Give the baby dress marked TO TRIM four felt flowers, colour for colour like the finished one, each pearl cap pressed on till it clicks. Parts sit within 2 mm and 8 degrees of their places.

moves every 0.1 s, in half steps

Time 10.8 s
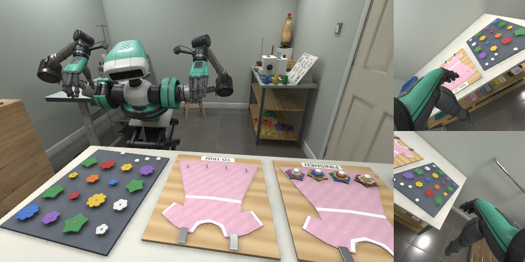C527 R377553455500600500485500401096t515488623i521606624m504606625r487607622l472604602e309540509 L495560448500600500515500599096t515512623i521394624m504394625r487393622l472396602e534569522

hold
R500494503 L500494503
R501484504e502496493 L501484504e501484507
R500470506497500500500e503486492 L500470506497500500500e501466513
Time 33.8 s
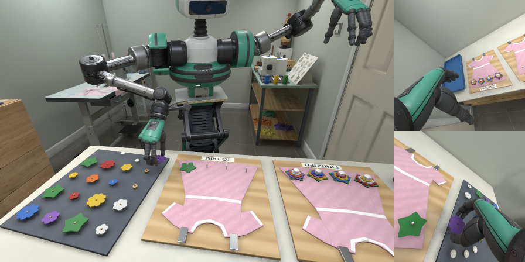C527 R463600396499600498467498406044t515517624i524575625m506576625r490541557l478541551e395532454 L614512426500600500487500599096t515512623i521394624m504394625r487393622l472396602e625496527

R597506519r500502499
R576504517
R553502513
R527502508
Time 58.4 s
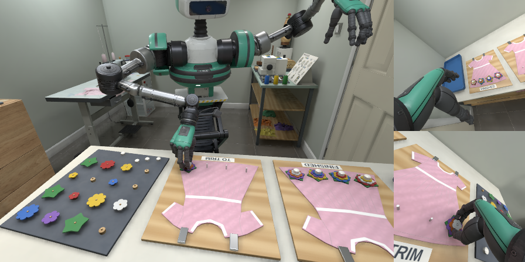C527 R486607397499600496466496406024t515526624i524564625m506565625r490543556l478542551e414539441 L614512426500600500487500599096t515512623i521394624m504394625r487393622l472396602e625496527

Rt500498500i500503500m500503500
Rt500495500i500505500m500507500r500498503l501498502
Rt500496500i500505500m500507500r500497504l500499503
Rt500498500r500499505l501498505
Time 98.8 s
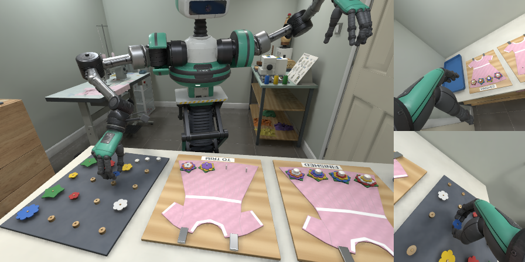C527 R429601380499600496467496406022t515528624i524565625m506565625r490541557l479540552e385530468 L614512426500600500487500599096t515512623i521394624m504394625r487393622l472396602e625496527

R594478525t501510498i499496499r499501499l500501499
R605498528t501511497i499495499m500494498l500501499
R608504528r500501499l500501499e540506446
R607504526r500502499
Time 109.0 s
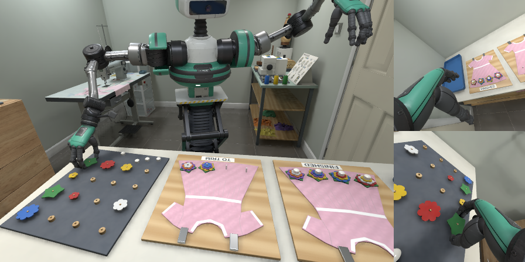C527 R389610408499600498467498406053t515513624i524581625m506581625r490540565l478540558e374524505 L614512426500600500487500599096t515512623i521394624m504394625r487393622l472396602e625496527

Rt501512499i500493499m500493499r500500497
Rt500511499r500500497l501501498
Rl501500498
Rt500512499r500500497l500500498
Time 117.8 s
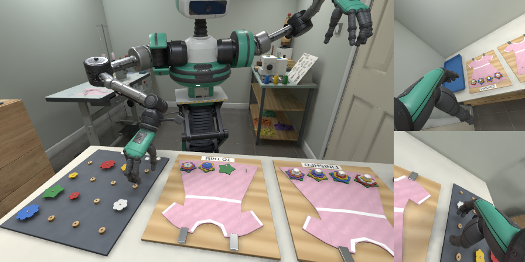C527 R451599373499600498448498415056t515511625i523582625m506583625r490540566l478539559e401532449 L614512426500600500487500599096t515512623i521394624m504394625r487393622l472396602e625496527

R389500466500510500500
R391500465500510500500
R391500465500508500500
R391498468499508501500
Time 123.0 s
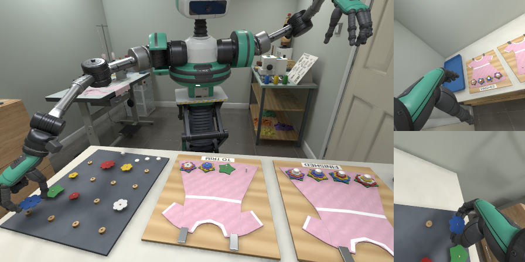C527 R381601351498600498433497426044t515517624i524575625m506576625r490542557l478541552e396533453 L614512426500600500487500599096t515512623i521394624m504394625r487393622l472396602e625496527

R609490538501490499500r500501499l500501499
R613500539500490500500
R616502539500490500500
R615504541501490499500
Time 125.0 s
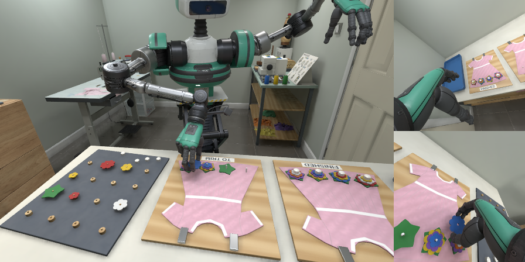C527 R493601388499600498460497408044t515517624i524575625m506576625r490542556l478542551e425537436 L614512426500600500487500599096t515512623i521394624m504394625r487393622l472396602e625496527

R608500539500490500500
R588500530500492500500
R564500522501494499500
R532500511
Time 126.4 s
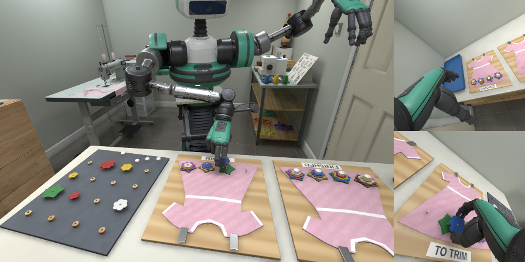C527 R519603394499600498467497406044t515517624i524575625m506576625r490542556l478542551e444539433 L614512426500600500487500599096t515512623i521394624m504394625r487393622l472396602e625496527

R534518493
R520514495
R503510497
R493506498
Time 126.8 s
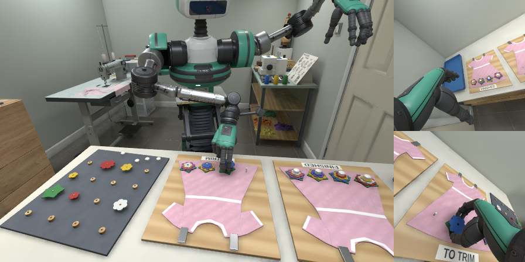C527 R523606393499600498467497406044t515517624i524575625m506576625r490542556l478542551e449541433 L615512426500600500487500599096t515512623i521394624m504394625r487393622l472396602e625496527

R493506498
R497506500
R500506500
hold
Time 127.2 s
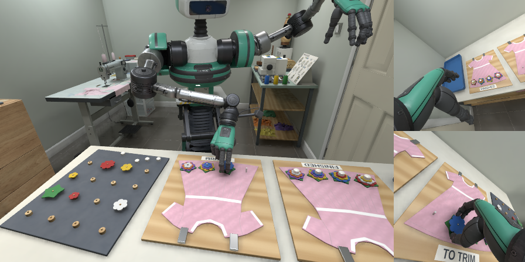C527 R522608393499600498467497406044t515517624i524575625m506576625r490542556l478542551e448541433 L614512426500600500487500599096t515512623i521394624m504394625r487393622l472396602e625496527

hold
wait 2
R500504500
R500510500t500509499i500496499m500495499
Rt500503500i500499500m500498500
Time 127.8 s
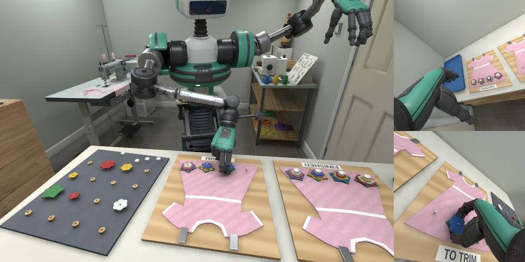C527 R522609393499600498467497406044t515516624i524575625m506576625r490542556l478542551e448542433 L614512426500600500487500599096t515512623i521394624m504394625r487393622l472396602e625496527

Rt500499500i500501500m500501500
Rt500499500i500502500m500502500
R500502500t500499500i500502500m500503500
Rt500498500i500503500m500503500
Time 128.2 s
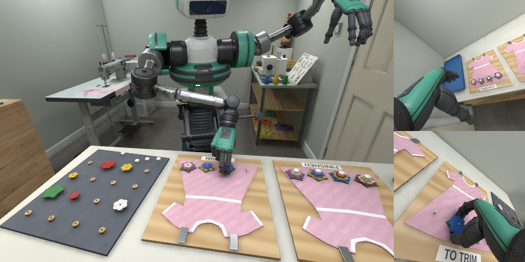C527 R522609393499600497467497406048t515514624i524577625m506578625r490542556l478542551e449542434 L614512426500600500487500599096t515512623i521394624m504394625r487393622l472396602e625496527

Rt500495500i500506500m500506500r500499502l500499501
Rt500496500m500506500r500497503l501498504
Rt500498500r500498506l500499503
Rm500501500l501498505
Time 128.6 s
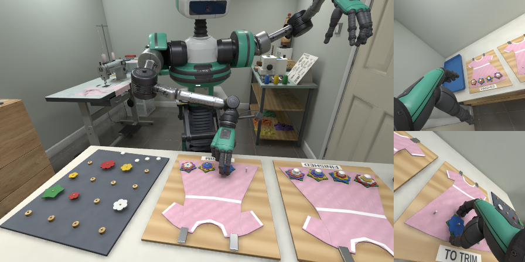C527 R522609393499600498467497406058t515511624i524582625m506584625r490540560l478541554e449542434 L614512426500600500487500599096t515512623i521394624m504394625r487393622l472396602e625496527

Rl500500503
Rm500499500r500500502l500500503
Rr500500502l500500502
Rr500500502
Rr500500502
Rr500500502l500500501
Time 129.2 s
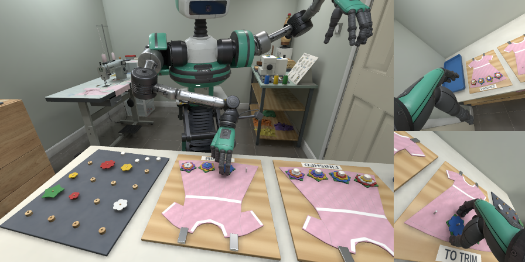C527 R522609393499600498467497406057t515511624i524583625m506583625r490540564l478540558e449542434 L614512426500600500487500599096t515512623i521394624m504394625r487393622l472396602e625496527

R500488500r500500502
R500470500
R480454502500498500500t500505500i500495500m500495500l501499501
R448452502500496500500
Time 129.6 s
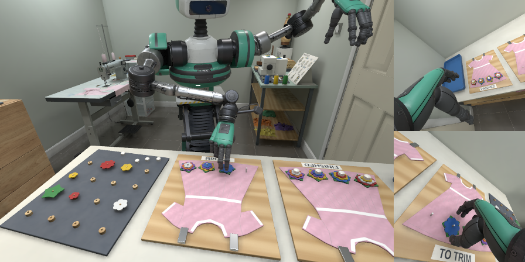C527 R519603393499600497468497405053t515513625i524580625m506581625r490540566l479539559e447540433 L615512426500600500487500599096t515512623i521394624m504394625r487393622l472396602e625496527

R414464504500492500500i500495500m500495500
R395482505500490500500t500501500i500499500m500499500
R387496507500490500500t500506500i500497500m500497500r500500499l500500499
R387500507500490500500t500500499i500499500m500499500r500501500l500500499
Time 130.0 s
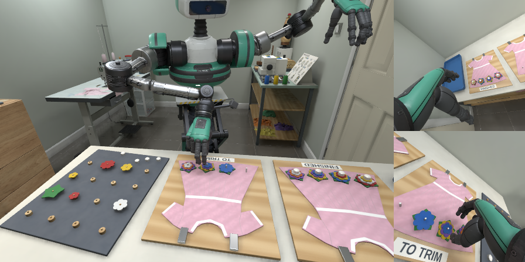C527 R499599395500600497474497404045t515517625i524577625m506577625r490540566l479539559e426535436 L614512426500600500487500599096t515512623i521394624m504394625r487393622l472396602e625496527

R387500507500490500500t500504500i500497500m500497500r500500499
R388500506501490501500t500499500i499500500m501500500r500500501l500500501
R387500505501490501500i499500500
R387500505500490500500i500501500m500501500
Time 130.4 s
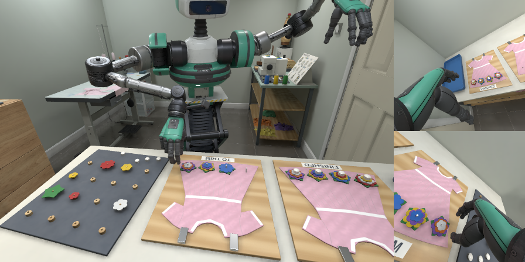C527 R476599396499600497481497402044t515518624i523576625m507576625r490540566l479539560e404532447 L614512426500600500487500599096t515512623i521394624m504394625r487393622l472396602e625496527

R385500506500490500500
R387500507500490500500
R385498506500490500500
R387500507500490500500
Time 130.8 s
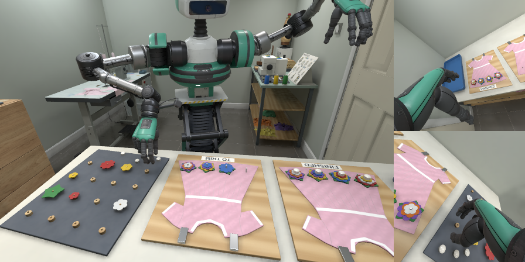C527 R455599398500600497487497401044t515517624i524576625m506577625r490540567l479539560e386530465 L614512426500600500487500599096t515512623i521394624m504394625r487393622l472396602e625496527

R388504506500490500500
R391510506500490500500
R404514505
R429520503
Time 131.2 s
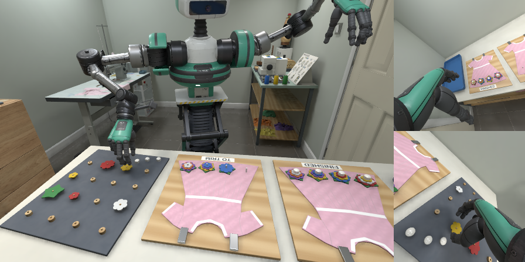C527 R432601399500600497494497400044t515517624i524576625m506577625r490540567l479539560e378528483 L614512426500600500487500599096t515512623i521394624m504394625r487393622l472396602e625496527

R458520501
hold
R497502500
hold
hold
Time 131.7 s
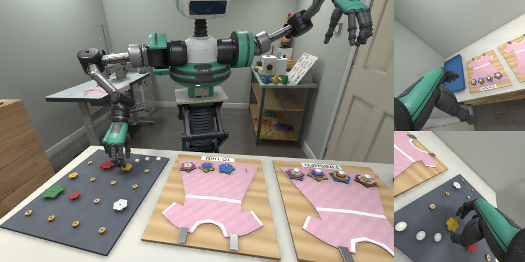C527 R428604399500600497493497400044t515517624i524576625m506577625r490540567l479539560e377527486 L614512426500600500487500599096t515512623i521394624m504394625r487393622l472396602e625496527

hold
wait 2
R503514494
R506528492500498500500
R504532493
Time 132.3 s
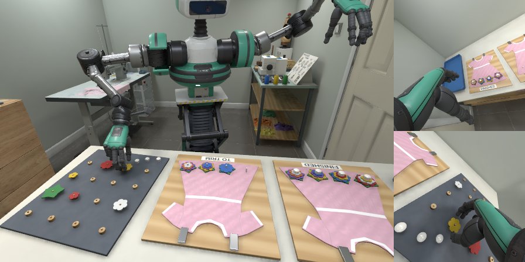C527 R429607398500600497494497400044t515517624i524576625m506577625r490540567l479539560e377528484 L614512426500600500487500599096t515512623i521394624m504394625r487393622l472396602e625496527

R500524497500500500500
R500514500
hold
hold
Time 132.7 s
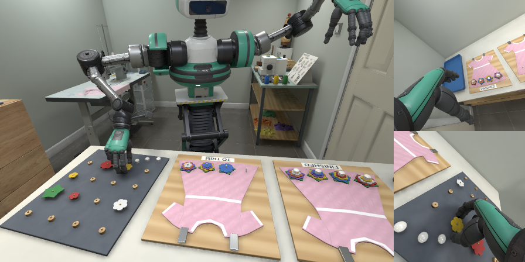C527 R429610398500600497494497400044t515517624i524576625m506577625r490540567l479539560e378529483 L614512426500600500487500599096t515512623i521394624m504394625r487393622l472396602e625496527

hold
Rt500505500i500495500m500495500
hold
Rt500505500i500495500m500495500
Rt500504500i500495500m500495500
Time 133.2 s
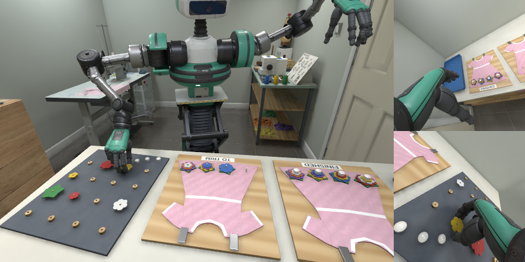C527 R429610398500600497494497400036t515521624i524572625m506572625r490540567l479539560e378529483 L614512426500600500487500599096t515512623i521394624m504394625r487393622l472396602e625496527

Rt500499500i500495500m500495500
Rt500502500i500499500m500499500r500500499
Rt501508498i500499499m500499499r500500498l500500498
Rt501513497i499497499m500497498r500500497l501500497
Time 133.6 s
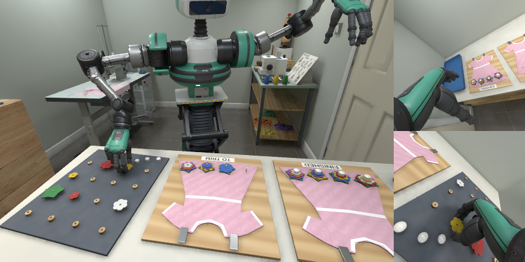C527 R429610398500600497494497400035t515520625i524570626m506570626r490540566l479539560e378529483 L614512426500600500487500599096t515512623i521394624m504394625r487393622l472396602e625496527

R499500501t501513497i499496499r500500497
Ri499493499m500494498r500500497l501501497
Rr500500497
Rr500500497l500500498
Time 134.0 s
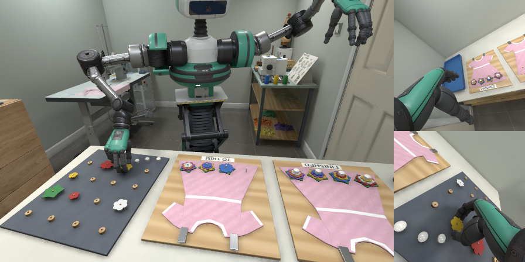C527 R429610398500600497494497400033t515523624i524571625m506571625r490540563l479540556e378529483 L614512426500600500487500599096t515512623i521394624m504394625r487393622l472396602e625496527

Rr500500497l500500498
R500496500
R500478500r500501497l500501498
R507458499
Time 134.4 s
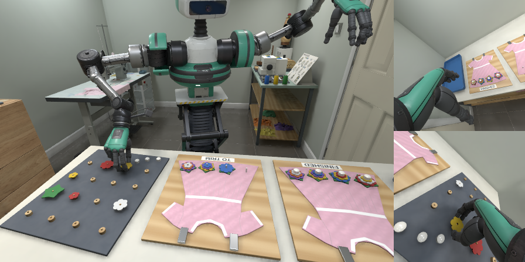C527 R429607398500600497494497400033t515523624i524571625m506571625r490540559l479540553e378529484 L614512426500600500487500599096t515512623i521394624m504394625r487393622l472396602e625496527

R537448498500504500500l500501498
R572454498500506500500m500495499r500501498l500501498
R602472498500508500500
R615492497501510501500e544508404
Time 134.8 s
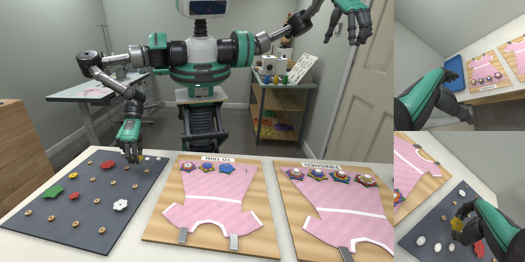C527 R444600398500600497489497401033t515523624i524571626m506571625r491541557l478541551e380529477 L614512426500600500487500599096t515512623i521394624m504394625r487393622l472396602e625496527

R620502497500512500500r499501499e557506394
R619502496500512500500e572510395
R620502497500510500500
R622502499500510500500
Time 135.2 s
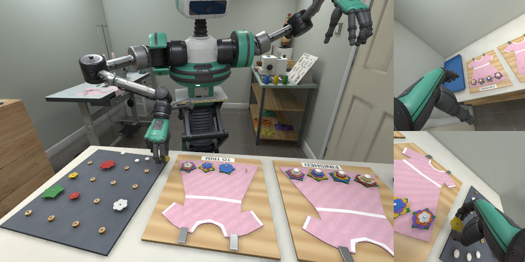C527 R469600397500600497482497402033t515523624i524571626m506571625r490542556l478542551e394531456 L614512426500600500487500599096t515512623i521394624m504394625r487393622l472396602e625496527

R622502499500510500500
R620502497500510500500
R619502499500510500500
R619502499500512500500
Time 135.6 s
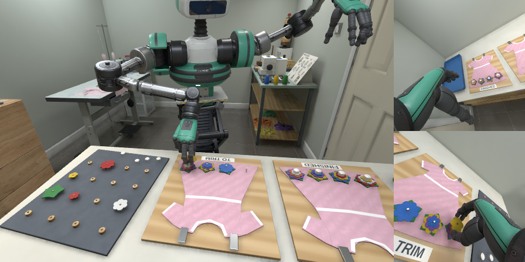C527 R493601396499600497474497403033t515523624i524571626m506571625r490542556l478542551e415535440 L614512426500600500487500599096t515512623i521394624m504394625r487393622l472396602e625496527

R619502499500512500500
R615502497500510500500
R595502499500508500500
R568500500499506499500
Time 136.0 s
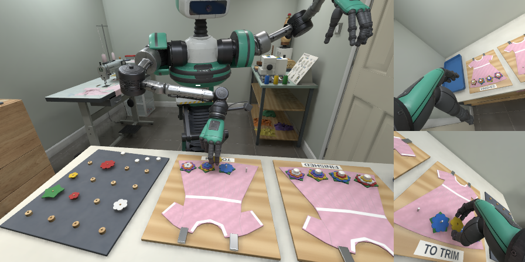C527 R512602395498600498468497405033t515523624i524571626m506571625r490542556l478542551e438539434 L615512426500600500487500599096t515512623i521394624m504394625r487393622l472396602e625496527

R534498501
R511498500
hold
hold
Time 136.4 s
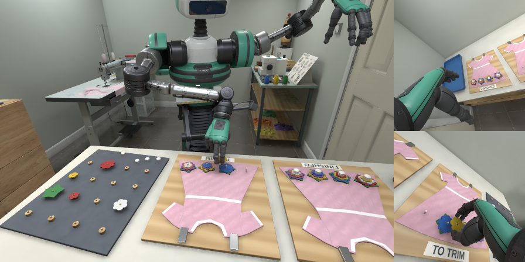C527 R517601395499600497467497406033t515523624i524571626m506571625r490542556l478542551e442539433 L614512426500600500487500599096t515512623i521394624m504394625r487393622l472396602e625496527

hold
hold
hold
hold
R509508497
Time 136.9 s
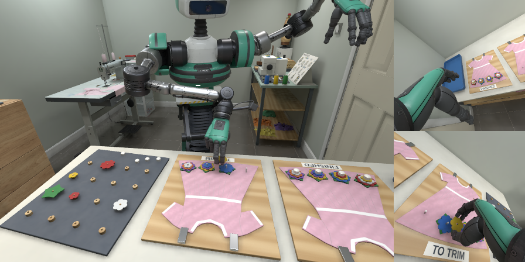C527 R517601395499600497467497406033t515523624i524571626m506571625r490542556l478542551e442539433 L614512426500600500487500599096t515512623i521394624m504394625r487393622l472396602e625496527

R519514496
R526518495
R526518495
R514514498
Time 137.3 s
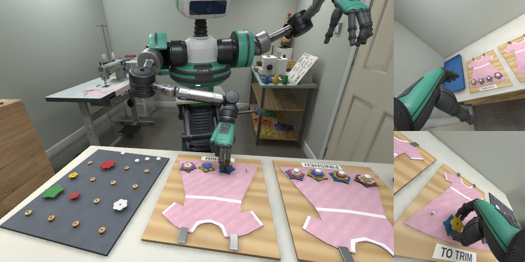C527 R522605394499600497467497406033t515523624i524571626m506571625r490542556l478542551e447541433 L615512426500600500487500599096t515512623i521394624m504394625r487393622l472396602e625496527

R501510499
R494506497500500500500
R494506497
R497506500
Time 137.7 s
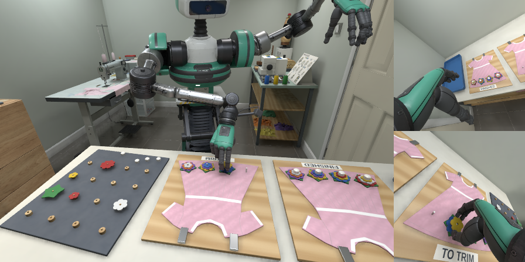C527 R521607394499600497467497406033t515523624i524571626m506571625r490542556l478542551e448541433 L614512426500600500487500599096t515512623i521394624m504394625r487393622l472396602e625496527

R500506500
hold
R500500500t500510498r500501500
hold
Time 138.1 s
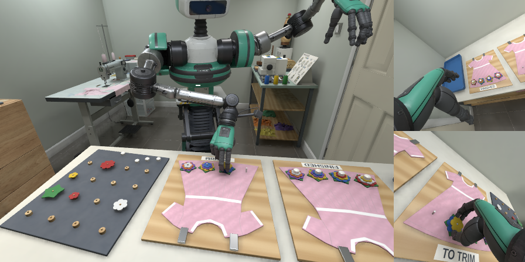C527 R521607394499600497467497406033t515523624i524571626m506571625r490542556l478542551e448542434 L614512426500600500487500599096t515512623i521394624m504394625r487393622l472396602e625496527

hold
R500502500
R500504500t501507499i499495499m500496499
Rt500502500i500498500m500499500
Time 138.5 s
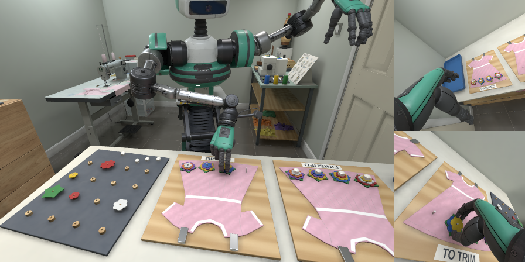C527 R521608394499600497467497406033t515523624i524571625m506571625r490543556l478542551e448542434 L614512426500600500487500599096t515512623i521394624m504394625r487393622l472396602e625496527

Rt500499500i500501500m500501500
Rt500499500i500502500m500502500
Rt500499500i500502500m500502500
Rt500498500i500503500m500503500
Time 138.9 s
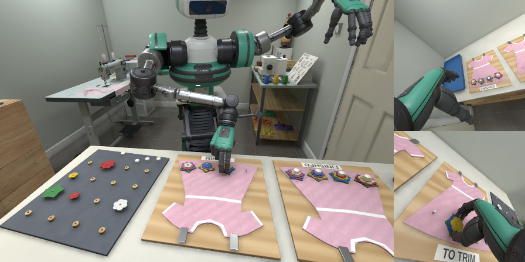C527 R521608394499600497467497406037t515521624i524573626m506572625r490543556l478542551e448542434 L614512426500600500487500599096t515512623i521394624m504394625r487393622l472396602e625496527

Rt500496500i500504500m500505500
Rm500505500
Rt500498500m500503500
Ri500501500r500499502l500499501
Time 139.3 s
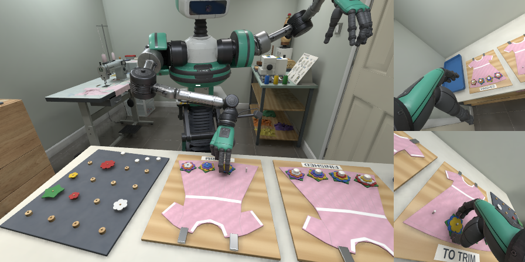C527 R521608394499600497467497406044t514517624i524576626m506577625r490543556l478542551e448542434 L614512426500600500487500599096t515512623i521394624m504394625r487393622l472396602e625496527

Rr500498506l501498505
Rr500499505l500499504
Rt501499500r500499503l500499503
Rr500500502l500500502
Rr500500502
Rr500500502
